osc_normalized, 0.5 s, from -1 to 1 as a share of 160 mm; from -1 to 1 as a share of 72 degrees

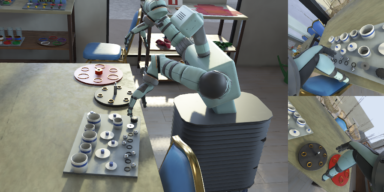R 455 -103 274, 0 0 -100, 100 0 0, 81, tips 13 -10 103, 18 89 104, 3 90 105. L 494 271 132, 0 0 -100, -76 -65 0, 81, tips 13 8 104, 18 -86 105, 3 -87 105. Base. Camera 675 1303 765, -17 -86 -48, -99 16 7

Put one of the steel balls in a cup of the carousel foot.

[0.249, -0.572, -0.001, 0.000, 0.000, 0.000, -1.00, 0.000, 0.000, 0.000, 0.000, 0.000, 0.000, 0.000, 0.000, 0.000, 0.009, 0.004, -0.316, 0.002, -0.004, 0.069, 0.13, 0.001, -0.130, 0.001, -0.001, 0.125, 0.001, 0.000, 0.118, 0.000, 0.000, 0.000, 0.000]
